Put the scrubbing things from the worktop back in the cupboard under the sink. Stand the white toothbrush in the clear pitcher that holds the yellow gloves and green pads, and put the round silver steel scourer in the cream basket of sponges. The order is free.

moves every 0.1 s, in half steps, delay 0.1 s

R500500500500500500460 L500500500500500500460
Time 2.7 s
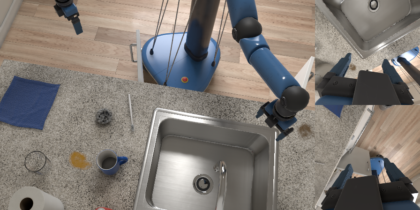C565 R421765467500600500444500583094e464730529 L607765351500600500444500583094e587725426

R502502487494496504460 L484502501495492506460
R504504470487492509460 L458506504487480516460
R512506450479486512500 L428508511481468529500
R521502430472478515460 L400506517479458541500
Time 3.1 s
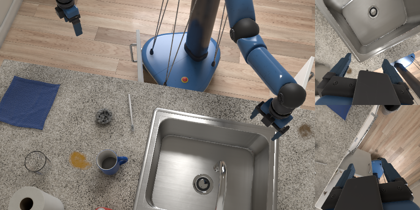C565 R421766462496600493441503580074e465731530 L601766351492599493436500577090e586728428

R532498422470472514473 L384500531485456548460
R542490420471470513500 L379492545493456550472
R554486424477468511500 L379486554499458551500
R559482431481466511500 L382480562506462550500
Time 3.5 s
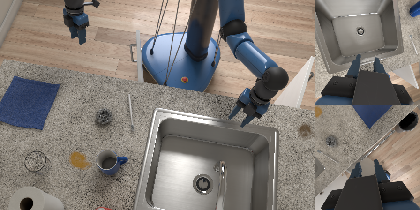C565 R429765445490595471424512564040e471734529 L576765359464590476417481552040e581744442

R565478436485464508500 L388474567513466549500
R571478439487464507500 L393468572520470546500
R570476441487464507500 L395464575523476543500
R569476443485466508500 L398464579526478542500
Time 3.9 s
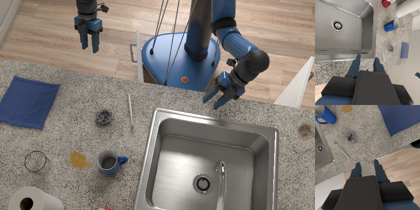C565 R444760431494591459409512540040e477733525 L552759374442577473419448527040e574755456

R569474443482468509500 L402462581530480539500
R571472444480468508500 L404458584533484537500
R571470444480468508500 L408456586536486536500
R571470444479468510500 L408456586537488534500
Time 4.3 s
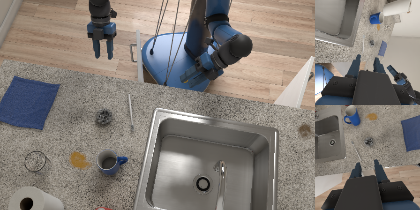C565 R459755418500584446401509514040e482731521 L530751392425563479435424501040e569761467

R566472448481470511500 L411456585538490532500
R560474456482474509500 L416456583538490530500
R548480466486480506500 L431462571534494526500
R537486476491486504500 L449470553526496520500
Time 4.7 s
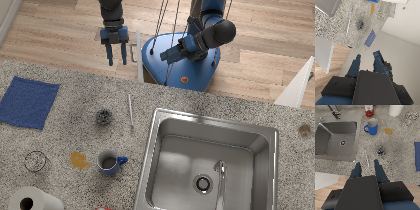C565 R473749407507576436400502492040e487729518 L512741411414549488455415473040e565764477

R520490487495492502500 L471482532516498513500
L489492513
hold
R500500500
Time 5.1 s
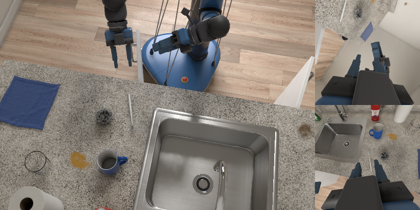C565 R477747404509574434401500487040e489728517 L507738416411544491461415464040e564765481

L500500500
R500502500 L500502500
R500510500e502512501 L500512500e500512500
R502522501e502526501 L500522500e501524498
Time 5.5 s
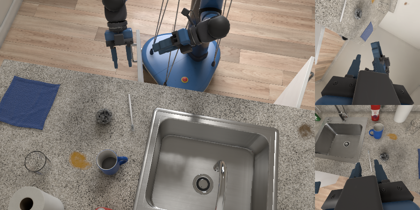C565 R477748404509574434401500487040e489728517 L507738416411544492461415464040e564765481

R502534501e502536501 L500532500e499534497
R500542500e502540501 L500540500e500540500
R498550499e501544503 L500550500e501544507
R500548500e501544503 L500548500e500542504
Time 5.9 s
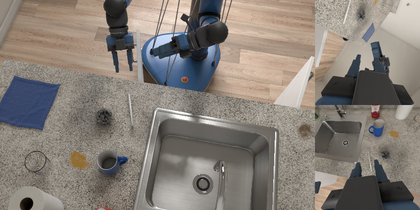C565 R477756404509574434401500487040e489736517 L507747416411544492461415464040e564772481

R499544502e501544503 L499546502e501542503
R499540502499500502500e502542501 L499542502e500542500
R500540500e500542500 L500540500e500540500
R502538501e500540500 L500538500e501540498
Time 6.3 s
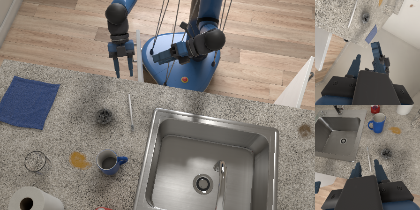C565 R477766404508574434401500487040e489745518 L506757416411544492461415464040e564782482

R500538500e500540500 L502540501e501540498
R500540500e500540500 L502540501e500542500
R500542500e500540500 L500540500e500540500
R500538500e500538500 L500538500e499540497
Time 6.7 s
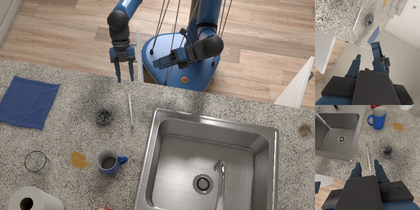C565 R477775404508574434401500487040e489754518 L507766416411544492461415464040e564791482

R500540500e500540500 L499540502e500540500
R500538500e500540500 L499540502e500540500
R501540503e500540500 L500540500e500540500
R502538501e500540500 L500538500e501540498
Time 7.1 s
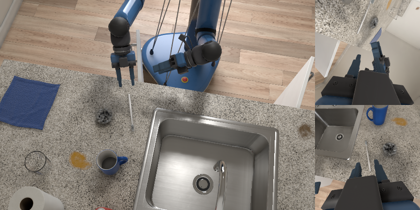C565 R477784404508574434401500487040e489763518 L506775416411544492461415464040e564800482

R500538500e500540500 L502536501e499540497
R500538500e498540499 L502538501e499540497
R499534502e498538499 L500534500e500540496
R500524500e499534497 L500524500e498536490
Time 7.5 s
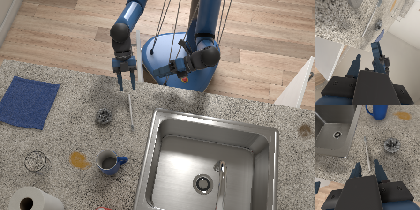C565 R477793404508574434401500487040e489772518 L507784416411544492461415464040e564809482

R500512500e499518497 L500512500e499522493
L500504500
hold
hold
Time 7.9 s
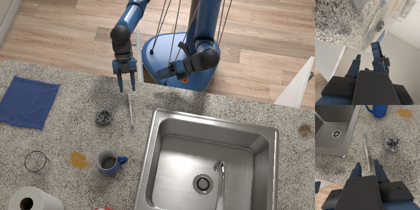C565 R477795404508574433401500487040e489777517 L506786416411544492461415464040e564813480

hold
hold
R503520486
R504540469
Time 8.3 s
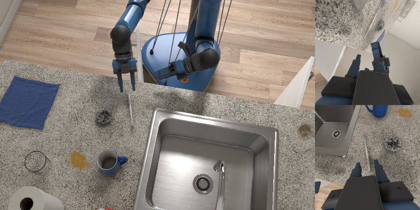C565 R477796404508574433401500487040e489777517 L506786416411544492461415464040e564813481

R505548462
R504548464
R504542470
R504532479
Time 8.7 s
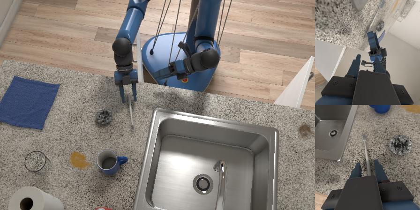C565 R478807396509574434401500487040e489771513 L506786416411544492461415464040e564813481

R503518490
hold
R500500500
R500500500500500500460
hold
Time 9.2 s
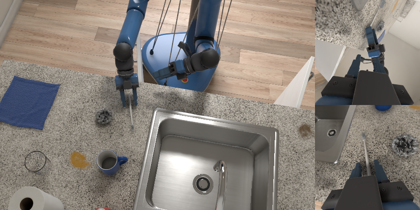C565 R478810394508574434401500487040e489767511 L506786416411544492461415464040e564813481

hold
hold
hold
hold
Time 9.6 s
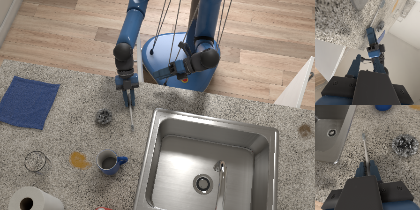C565 R478810394508574434401500487011e489767511 L507786416411544492461415464040e564813481

hold
hold
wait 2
R498472499
R497444501497498501500
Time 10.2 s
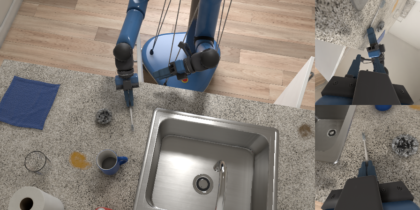C565 R478810394509574434401500487007e489767511 L506786416411544492461415464040e564813481

R490420506488488510500
R483412516478476522500
R481424529471468532500
R484448541466466537500
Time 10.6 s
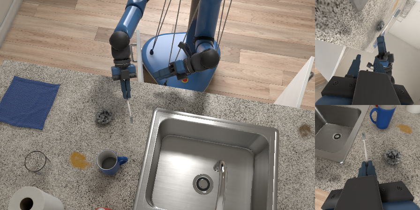C565 R476792396509567426404486476007e488771514 L507786416411544492461415464040e564813481

R488482555464466540500
R493510564467466544500
R497528572468468547500
R497532577470470547500
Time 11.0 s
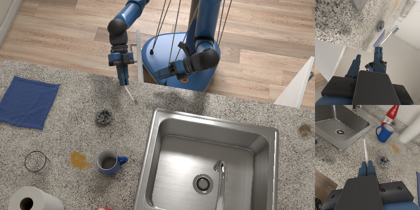C565 R473789409511550414423450461007e488788528 L506786416411544492461415464040e564813481

R500528576472474547500
R498522571475478546500
R499516555482482536500
R499510538488488525500
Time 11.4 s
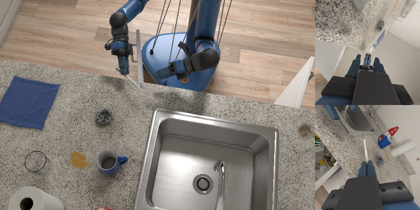C565 R473795425513536408453420462007e490803547 L506786416411544492461415464040e564813481

R499506520 L500500500
R502502505498498504500
hold
R500500500
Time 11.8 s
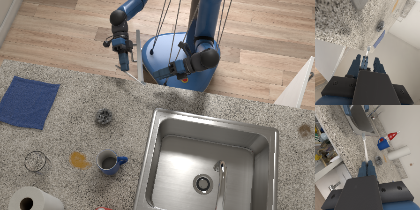C565 R473796429514534407462415464007e491806553 L506786416411544492461415464040e564813481

L497500501
L479510498502500501500
L456520494
L447524494
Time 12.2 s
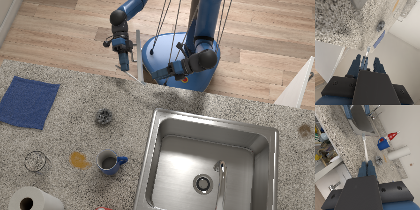C565 R473796429514534407462415464007e491806553 L503788416410544492462415464040e564813481

L446524496
L451524496
L459520497
L476512499
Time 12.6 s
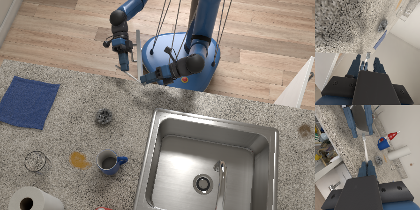C565 R473796429514534407461415464007e491806553 L492793415410544492462415464040e561814482

hold
hold
L502498501500500500460
hold
hold
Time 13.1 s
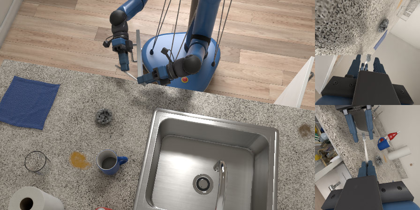C565 R473796429514534407462415464007e491806553 L490794415410544492462415464040e561814483

hold
hold
hold
hold
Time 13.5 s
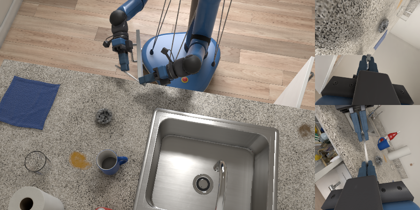C565 R473796429514534407461415464007e491806553 L490794415410544492462415464009e561814483

hold
hold
hold
R500500500500500500533
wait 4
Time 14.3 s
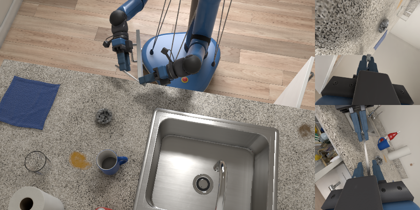C565 R473796429514534407461415464037e491806553 L490794415410544492462415464009e561814483

hold
R499494511
R497488532
R491480554 L512500504496500498500
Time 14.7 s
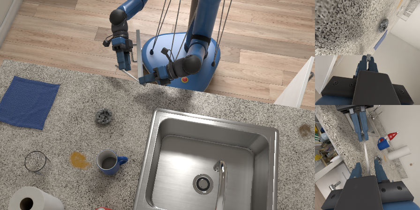C565 R473795430514534407461415464040e491807553 L490794415410544492462415464009e561814483

R482474572500502500500 L533504510492500494500
R464476576501504498500 L561508517490502488500
R442482572502508496500 L587508523486502484500
R427486562504510497500 L602516529483500480500
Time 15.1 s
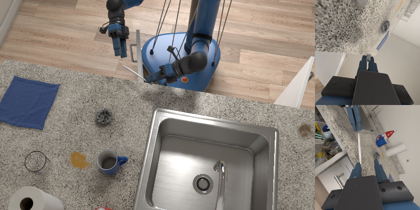C565 R467790446511534407460416464040e492810561 L499795417413549490456415469009e562814485

R418490557504510497500 L610524535482500478500
R414492556504512497500 L595546543483500467500
R416492556504512497500 L564576552483502454500
R420490554504512497500 L526598546487502445500
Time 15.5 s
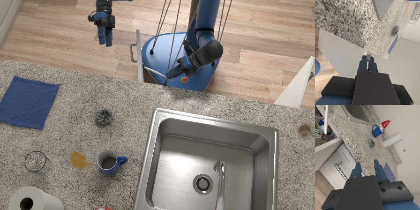C565 R449788459504536407455417466040e488811566 L521804425425564482439423480009e566816497

R426492550504512497500 L493608532489500441500
R437494540503510499500 L473606513485496445500
R454496529503506499500 L470598498478494451500
R474496516503504499500 L476578490474492462500
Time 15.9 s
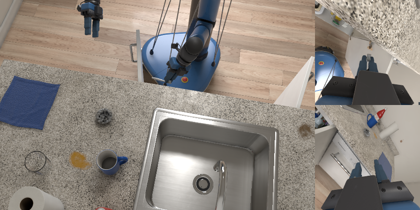C565 R434787469498538408451419468040e483810568 L519827431458587473413453486009e569815511

R492498507 L480552486474494476500
L487530489480496486500
R500500500
hold
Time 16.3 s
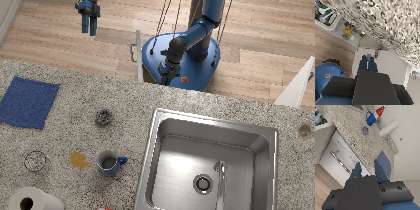C565 R432787470497539408451419467040e482810568 L515837429474587457406467489009e575814513

hold
hold
R502502501 L500502500
R502508501e502510501 L500508500e498510499
R500516500e500518500 L500516500e498520499
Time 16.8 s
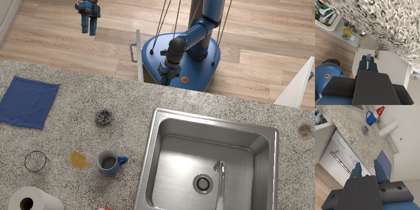C565 R432787470497539408451419467040e482810568 L515838429474587457406467489009e576814513

R500524500e498526499 L500524500e498528499
R500532500e500534500 L500532500e500534500
R500540500e502540501 L500542500e500540500
R500548500e503542504 L500548500e502540501
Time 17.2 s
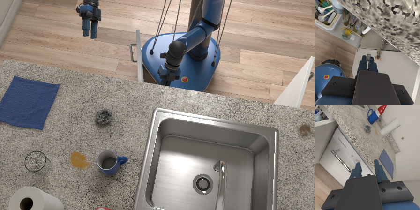C565 R432794470497539408451419467040e482815568 L515844429474587457406467489009e576820513

R500550500e504542504 L500548500e501540503
R500546500e503542504 L500544500e501540503
R500540500e502540501 L500540500e500540500
R500536500e500540500 L500536500e500540500
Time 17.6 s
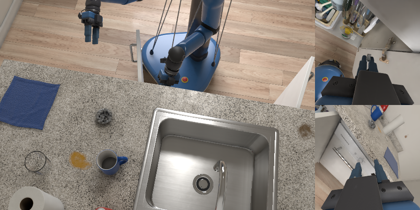C565 R432804470497539408451419467040e483825569 L515855429474587457406467489009e576829514

R500538500e500540500 L500538500e500540500
R500540500e502540501 L500540500e500540500
R500538500e500540500 L500538500e500540500
R500536500e500540500 L500536500e500540500
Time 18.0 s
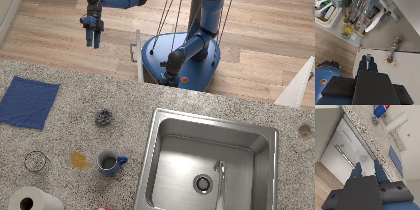C565 R432813470497539408451419467040e483834569 L515864429474587457406467489009e576837514

R500540500e502540501 L500538500e500540500
R500540500e502540501 L500540500e500540500
R502538501e500540500 L500538500e500540500
R502538501e500540500 L500540500e500540500
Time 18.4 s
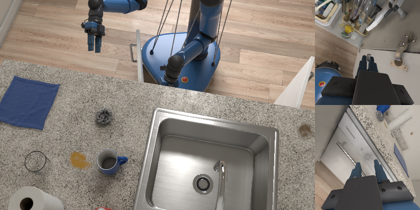C565 R432822470497539408451419467040e483842569 L515872429474587457406467489009e576846514

R500538500e500540500 L500538500e500540500
R500540500e500540500 L502540501e500540500
R500538500e500540500 L500538500e500540500
R500538500e500540500 L500538500e500540500
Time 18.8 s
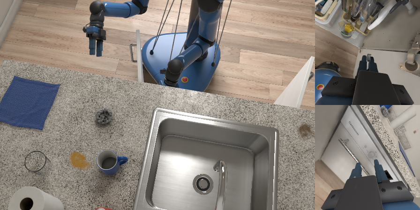C565 R432831470497539408451419467040e483851569 L515881429474587457406467489009e576855514

R500538500e500540500 L500538500e500540500
R500540500e500540500 L500538500e500540500
R500538500e500540500 L500538500e500540500
R500538500e500540500 L500538500e500540500
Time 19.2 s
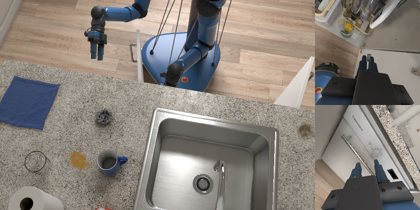C565 R432839470497539408451419467040e483860569 L515890429474587457406467489009e576864514

R500540500e502540501 L500540500e500540500
R500540500e502540501 L500540500e500540500
R500538500e500540500 L500538500e500540500
R500534500e498540499 L502534501e500540500
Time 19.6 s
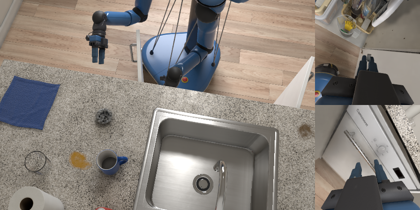C565 R432848470497539408451419467040e483869569 L515899429474587457406467489009e576873514

R500528500e497538496 L500528500e499542497
R500520500e497530496 L500522500e497534496
R500512500e498518499 L500512500e499518497
hold
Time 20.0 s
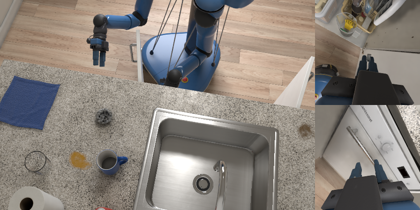C565 R432854470497539408451419467040e482877568 L515904429474587457406467489009e575881513

hold
hold
hold
L512510475492498494500
L529520447484498487500
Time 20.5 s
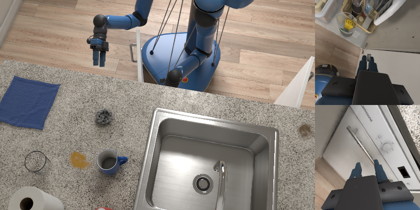C565 R432854470497539408451419467040e482877568 L515905428475586457406467489009e575882513

L541528422478496482500
L552534405473494478500
L557536399471496477500
L560536398470496474500
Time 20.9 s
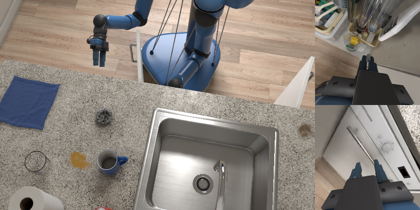C565 R432854470497539408451419467040e482877568 L525912410488580442403479491009e572882511

L560536398471498472500
L554544404476500472500
L538568429486500479500
L521594457495502488500
